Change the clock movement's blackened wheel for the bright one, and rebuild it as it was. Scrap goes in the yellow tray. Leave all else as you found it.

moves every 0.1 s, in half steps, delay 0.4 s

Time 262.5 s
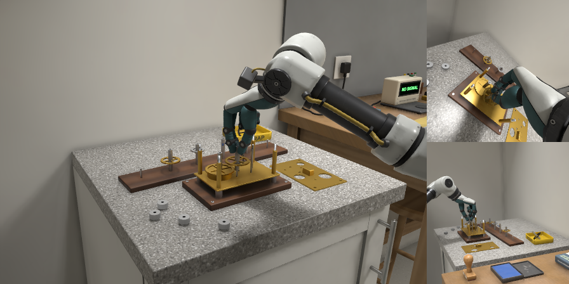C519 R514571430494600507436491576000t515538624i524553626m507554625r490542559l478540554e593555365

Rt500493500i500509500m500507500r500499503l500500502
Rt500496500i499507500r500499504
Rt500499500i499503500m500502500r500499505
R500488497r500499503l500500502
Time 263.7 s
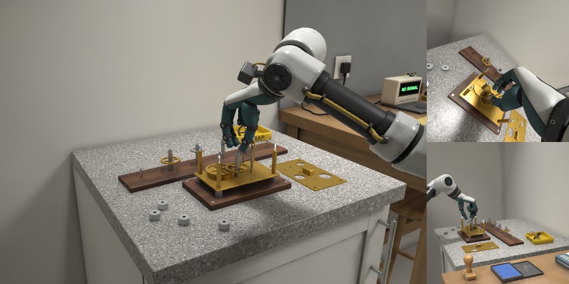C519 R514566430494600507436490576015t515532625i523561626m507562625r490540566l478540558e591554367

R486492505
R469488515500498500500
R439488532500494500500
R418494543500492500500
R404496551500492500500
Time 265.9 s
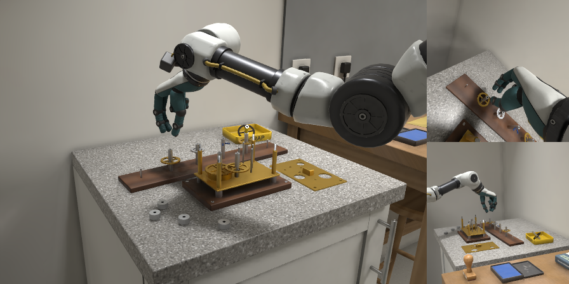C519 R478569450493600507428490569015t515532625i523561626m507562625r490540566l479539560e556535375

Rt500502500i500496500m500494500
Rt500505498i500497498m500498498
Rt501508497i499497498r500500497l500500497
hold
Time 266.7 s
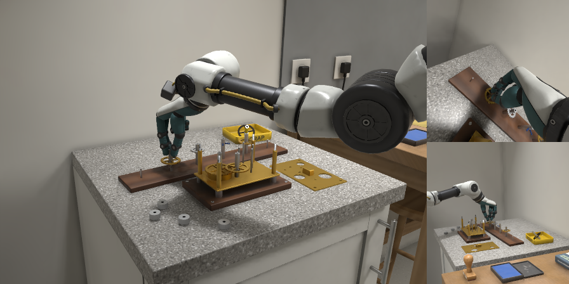C519 R478578450493600507428490569001t515539624i524554626m507556625r490540564l479539558e556536374

R500488497
R500472497r500501498l500500498
R500452497
R500436497
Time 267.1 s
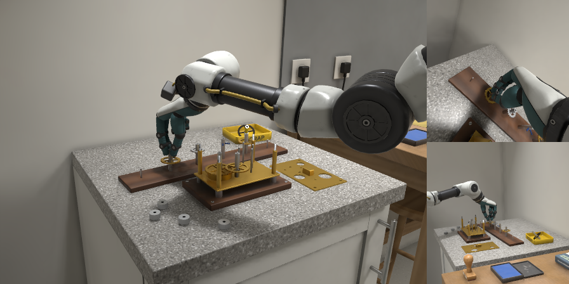C519 R478578450493600507428490569000t516540624i524553625m506556625r490540561l479540555e556536374

R505422496
R511410494
R530412487500502500500
R556424478500504500500
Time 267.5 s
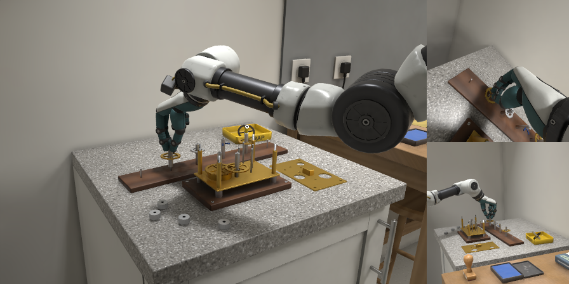C519 R478573450493600507428490569000t516540624i524553625m506556625r490541559l479540553e556536375

R586450469500506500500
R603474464500508500500t499504499r499501499
R612492460499508498500
R613498458499508498500
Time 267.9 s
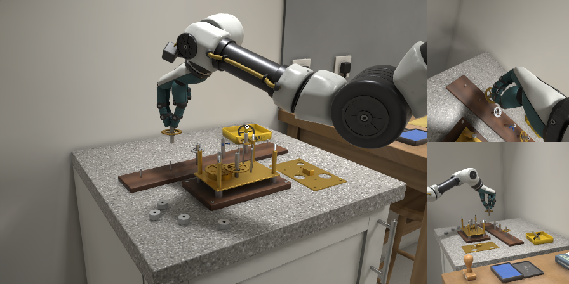C519 R481558449493599507429490570000t516540624i524553625m506556625r490541559l479540553e559537376

R603498461499508498500
R583498468499508498500
R556498478
R528498487
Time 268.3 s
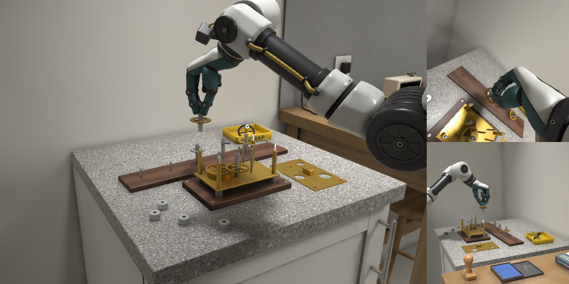C519 R501553443493599508433490573000t515539624i524553625m506556625r490542558l479540553e578546377

hold
R499498498500500500500
R499498498
hold
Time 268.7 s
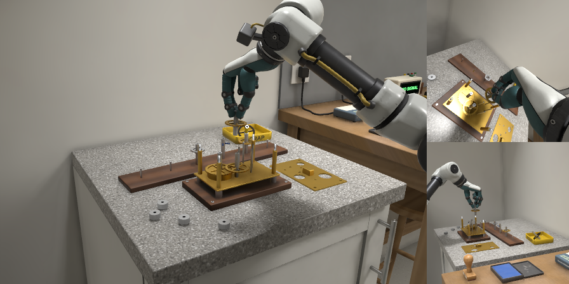C519 R515553438494599508436490576000t515539624i524553625m506556625r490542558l479540553e592549378

hold
hold
R500506497
R500518497
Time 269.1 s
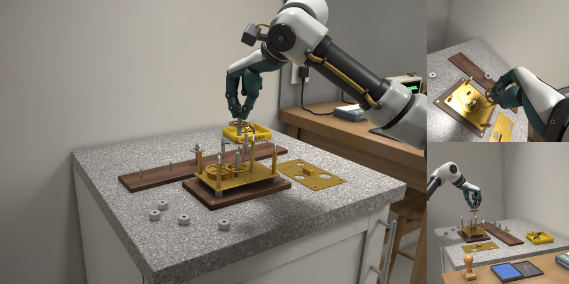C519 R516553438494600508436490576000t515539624i524553625m506556625r490542558l479540553e592549378

R499526496
R499526496
R500522497
R500518497
hold
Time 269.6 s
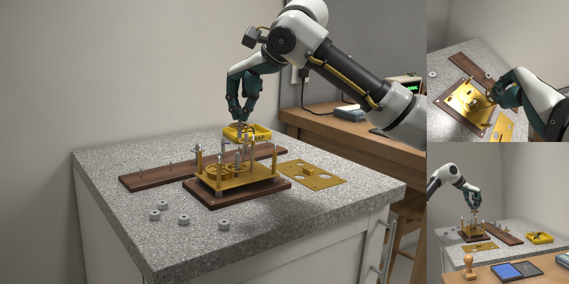C519 R516556438494600508436490576000t515539624i524553625m506556625r490542558l479540553e593549376

hold
hold
R499510498
R499526498
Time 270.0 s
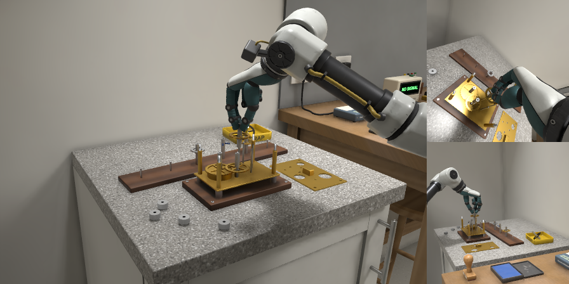C519 R516560438494600508436490576000t515539624i524553625m506556625r490542558l479540553e594550375

R500540497
R500540497
R500540497
R499536498t500504499i499498500
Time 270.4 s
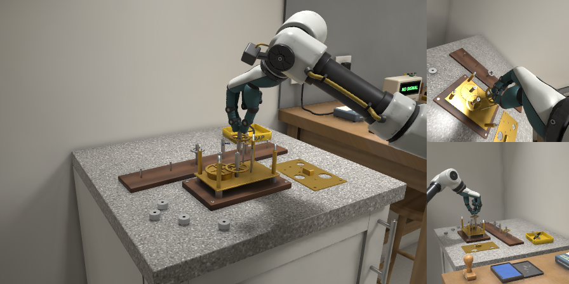C519 R516562438494600508436490576000t515539624i524553625m506556625r490542558l479540553e594551374

R499524498t500501500i500499500m500499500
R500510497t500499500i500501500m500501500
R500502497t500497500i500503500m500503500
Rt500495500i500505500m500505500
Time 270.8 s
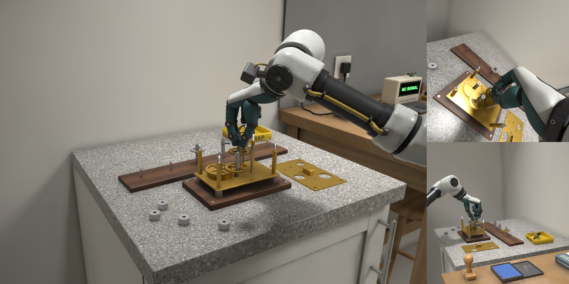C519 R516570438494600508436490576000t515539624i524553625m506556625r490542558l479540553e595553371

Rt500494500i500508500m500506500r500500502l500499502
Rt500496500r500500504l500499504
Ri500503500m500501500
R502488499r500500503l500500503
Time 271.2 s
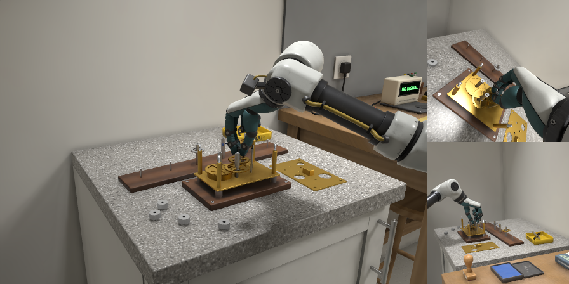C519 R515573438494600508436490576005t515537624i524555625m506558625r490542558l479540553e595553370

R502472499r500500502
R500456497r500500502l501500502
R498452497
R498460497r500499501
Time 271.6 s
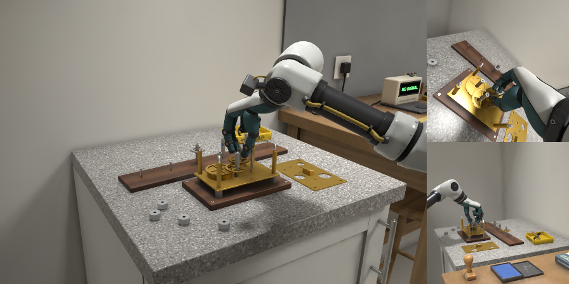C519 R516573438494600508436490576015t515533624i524562625m506562625r490542562l478539557e595553370

R499476498r500499501l500500501
hold
Rr500499501
hold
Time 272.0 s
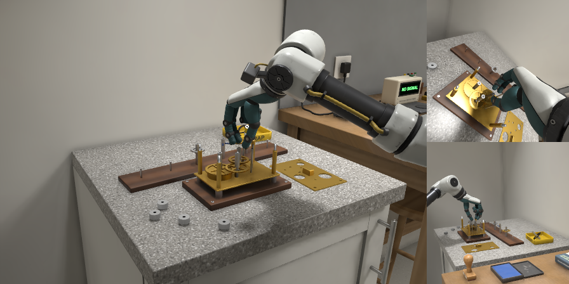C519 R516566438494599508436490576014t515532624i524561625m506562625r490542564l479539559e594552373

R503496500
R505492514500502500500
R507488532500506500500
R512490563500510500500
R517492590500514500500
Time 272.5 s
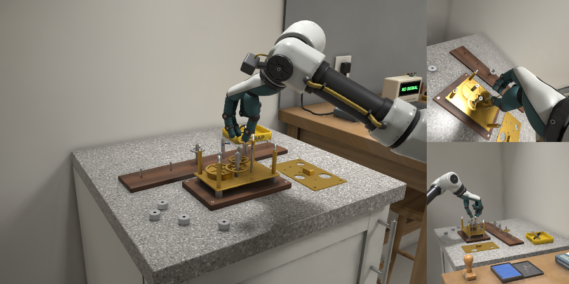C519 R516565438494600508436490576014t515532624i524561625m506562625r490540566l478539560e594551374

R522496608500518500500
R522496611500518500500
R524496609500518500500
R522496603503516500500
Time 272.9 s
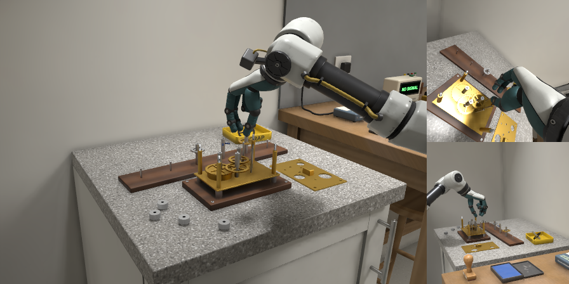C519 R518564449495600508440491579014t515532624i524561625m506562625r490540566l478539560e595547380

R519496586503514500500
R514496562503510500500
R509494533
hold
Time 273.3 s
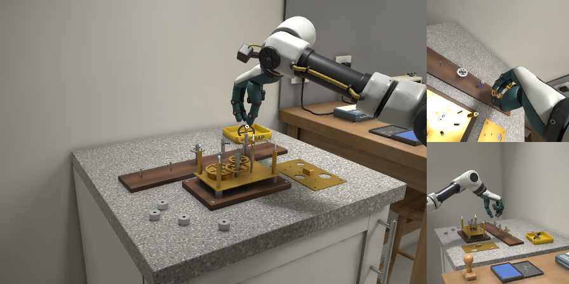C519 R522564470495600508450491586014t515533624i524561625m506562625r490540566l478539560e591539390

R500496497500502500500
hold
hold
hold
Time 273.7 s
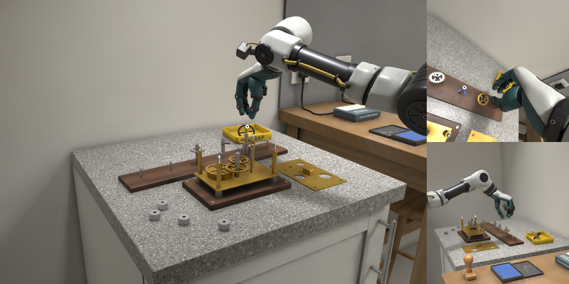C519 R524564479496600509454490588014t515532624i524561625m506562625r490540566l478539560e588535393

R500518497
R500540497
R502558496502498499500
R500556497t500504500i500495500m500495500
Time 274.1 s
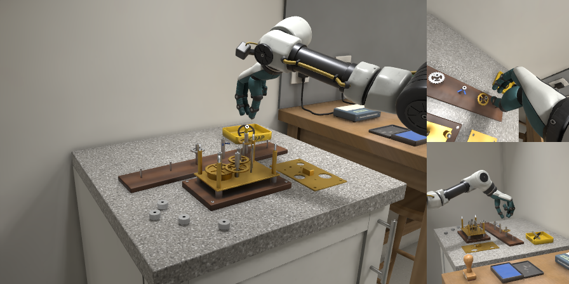C519 R524564479496600508454491589014t515532624i524561625m506562625r490540566l478539560e587535393

R499548496
R500534497t500504500i500495500m500495500
R500516497t500504500i500495500m500495500
Rt500504500i500495500m501495500
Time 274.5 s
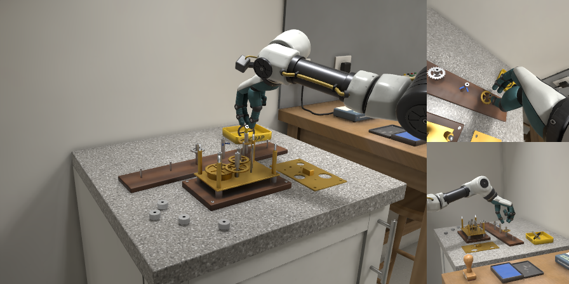C519 R524573479496600509454491588013t515533624i524560625m506561625r490540566l478539560e587538391

Rt500504500i500495500m500495500
Rt500503499i499498499m500499499
Rt501506497i498497498m500498497r500500497l501500497
Rm500498498
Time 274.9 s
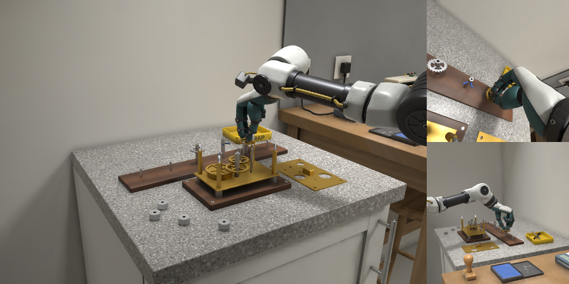C519 R524578479496600509453490588003t515537625i524555626m506554626r490540566l478539560e586538389

Rr500500497
Rr500500497l500500498
R502496496
R502486496t500505499m500498499r500501497l500500498
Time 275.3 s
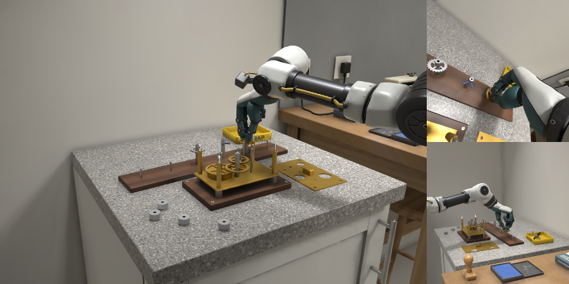C519 R523578479496600509454490588002t515538624i524554625m506554625r490540563l479539557e586538389

R500470497
R500448497l501501498
R500432497
R501416492i500497499r500501499l500501499
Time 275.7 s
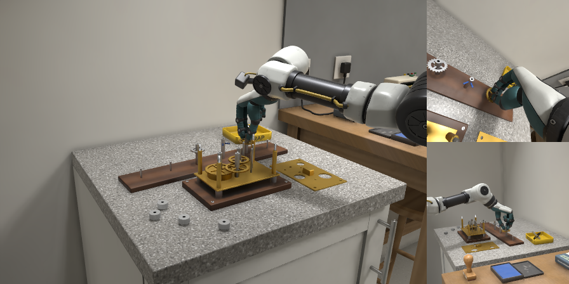C519 R524578479496600509454490588002t515538624i523554625m506554625r490540560l479539555e586539389

R500404483500498500500
R499412458498494501500
R498430427500490500500
R497458395500486500500
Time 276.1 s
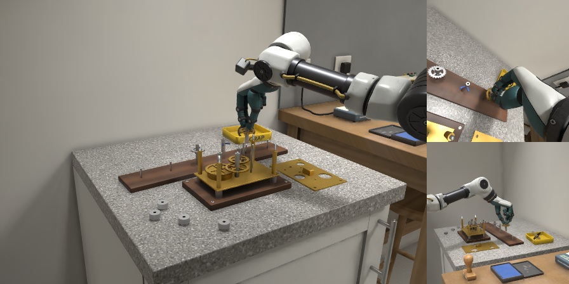C519 R524567479496600509454490588002t515538624i524554625m506554625r490541559l479540553e587537392

R498480380500482500500
R498492372498480501500
R496498371497480500500
R495498382497484500500
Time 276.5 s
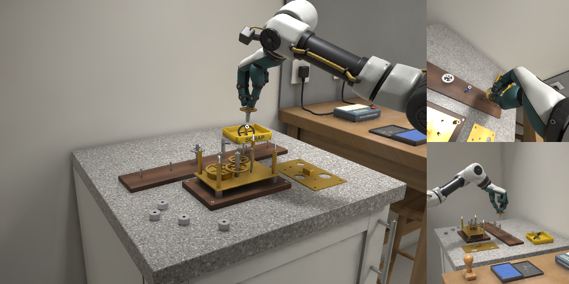C519 R523554467495599509449490585001t515538624i524554625m506554625r490542558l478541553e594538392

R495500402497486500500
R496500434500490500500
R498500467
R499498488
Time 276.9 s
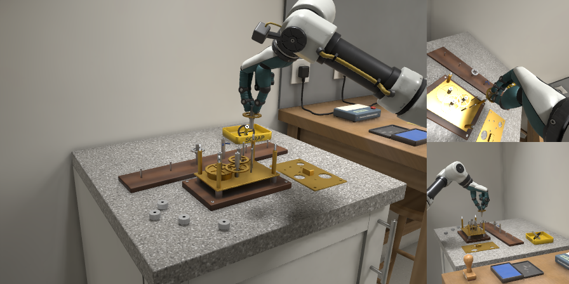C519 R523553444494599508439490578001t515538624i524554625m506554625r490542558l478541553e602545384

hold
hold
R499508498
R498518497
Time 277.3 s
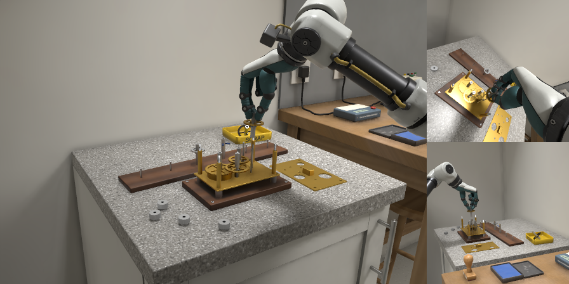C519 R522553435494599508436490576001t515538624i524554625m506554625r490542558l478541553e602548380

R499526496
R499524498500500500500
R499522498
R499518498
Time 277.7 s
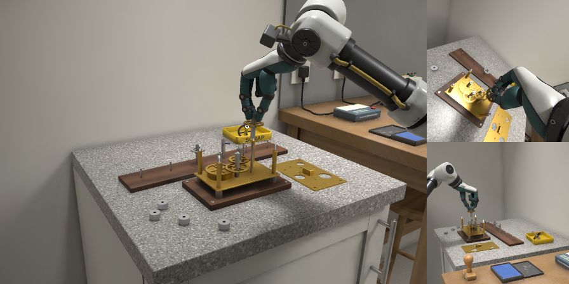C519 R522555435494600508435490576001t515538624i524554625m506554625r490542558l478541553e603548379

R500510497t502505499
R500502497
hold
hold
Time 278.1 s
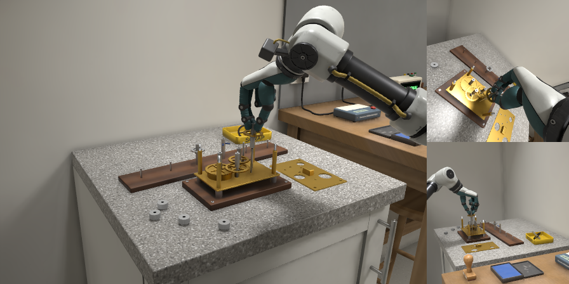C519 R522560436494600508435490576001t515538624i524554625m506554625r490542558l478541553e603550377

R499510498
R499526498
R499540498
R499542498
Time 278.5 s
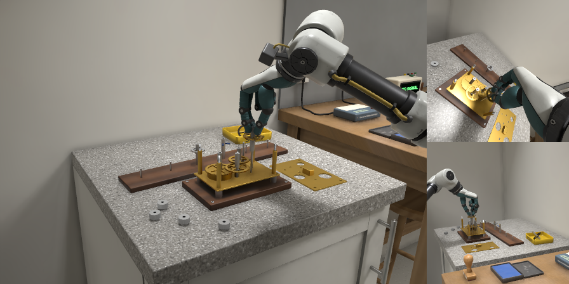C519 R522561435494600508435490576001t516538624i524554625m506554625r490542558l478541553e603550377

R499540498
R499536498t500504498i499498499
R499524498t500501500i500499500m500499500
R500512497t500499500i500501500m500501500
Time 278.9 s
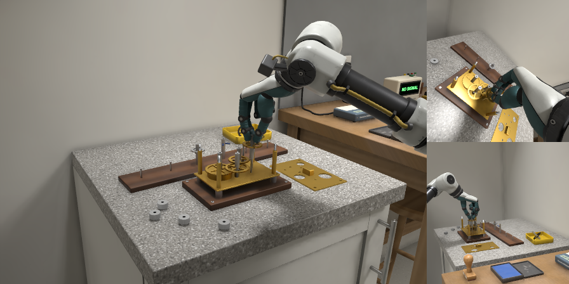C519 R522567436494600508435490576001t516538624i524554625m506554625r490542558l478541553e604551374

Rt500497500i500503500m500503500
R500498497t500495500i500505500m500506500
Rt500494500i500507500m500507500r500499503l500499502
Rt500497500i500504500m500505500r500498503l500499504
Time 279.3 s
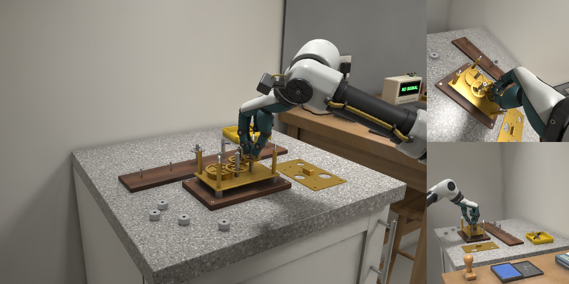C519 R522573436494600508435490576003t516537624i525555626m506554626r490542558l478541553e604553371

Rt499499500m500502500r500498504
R499488498i500502500r500499503l501499504
R499472498i499502500
R499458498r500500502
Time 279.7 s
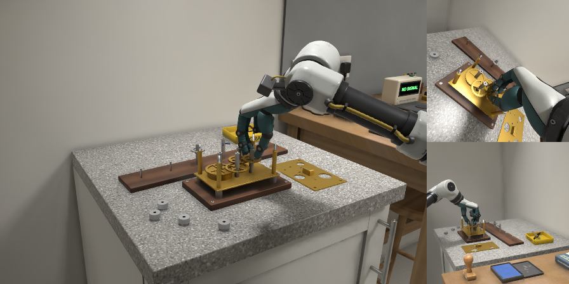C519 R522573436494600508435490576014t516532624i524560625m506561625r490541561l478540555e604553371

R499452498r500500502
R499460498i500499500
Rr500501501
hold
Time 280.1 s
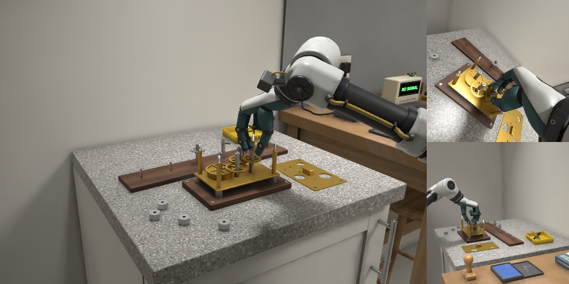C519 R522569436494600508435490576016t515532624i523562625m506562625r490539564l479539559e604552373

hold
hold
hold
R483492510
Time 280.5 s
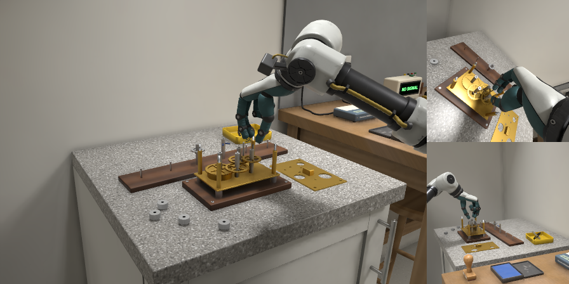C519 R522565436494600508435490576015t515532624i523561625m506562625r490540566l479539559e604551375

R463488527
R433488554
R414494571
R401496581500502500500
R399496582
R414496569
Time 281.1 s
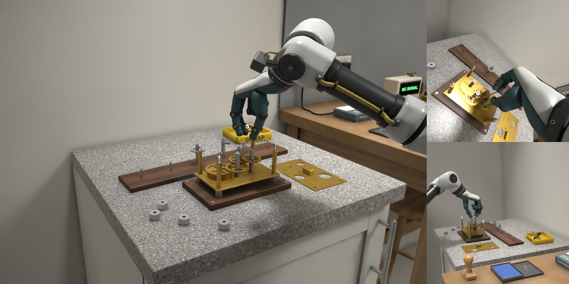C519 R516564441494600507435490576015t515532624i523561625m506562625r490540566l479539559e595550376

R438494551
R467494527
hold
hold
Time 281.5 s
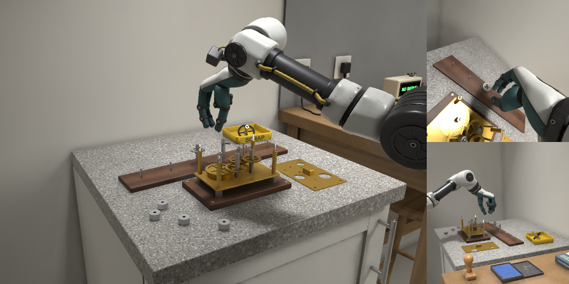C519 R498564456494600506436491576015t515532624i523561625m506562625r490540566l479539559e571541380

hold
hold
R500518497
R500540497
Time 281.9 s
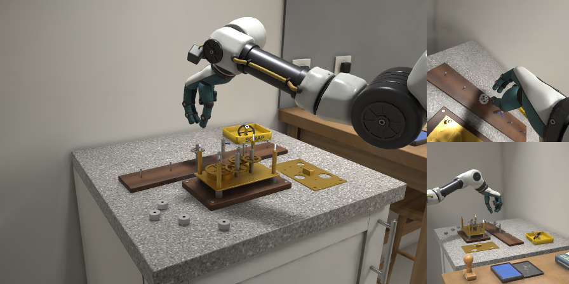C519 R493563460494600507436491576015t515532624i523561625m506562625r490540566l479539559e566537382

R500556497
R500554497t500505500i500495500m500495500
R502546496
R502536496t500505500i500495500m500495500
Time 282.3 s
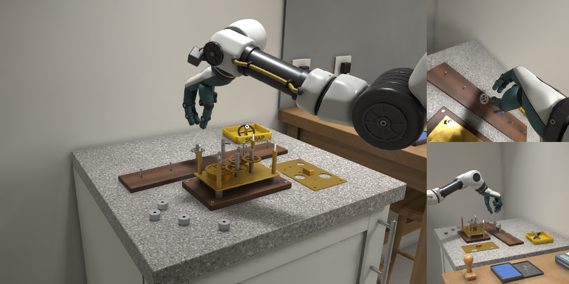C519 R493567460494600507436491576015t515532624i523561625m506562625r490540566l479539559e566538381

R500518497t500505500i500495500m500495500
Rt500505500i500495500m500495500
Rt500501500i500499500
Rt501505498i499498499m500498498
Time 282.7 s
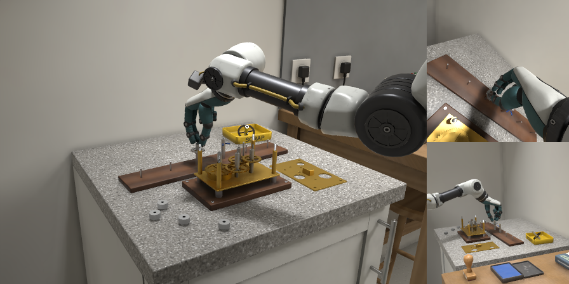C519 R493577460494600507436491576006t515536624i523557625m506557625r490540566l479539559e566539379

Rt501507497i499497498r500500497l500500498
Rt501509497i499495498m499497498
Rm499496499r500500497l501500497
Rr500500497
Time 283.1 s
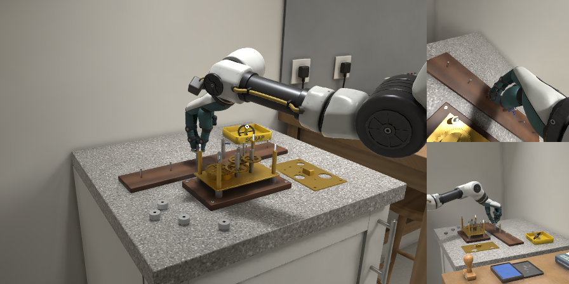C519 R493578460494600507436490576003t515537625i524555626m507554626r490540566l479539559e566539379

Rt500507498l501501497
R500488497r500500497
R500472497
R502450499i499494498r499501498l500501499
